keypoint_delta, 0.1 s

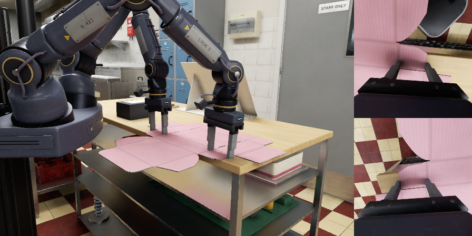R 128 248 742, -4 100 4, -63 -5 78, 65. L -68 248 982, 2 100 -5, -64 5 77, 66. Base. Camera 1103, 0 20 98, 100 -1 0

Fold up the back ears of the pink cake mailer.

R508502510496501506501499499 L510503507506500495500498501 B500500500
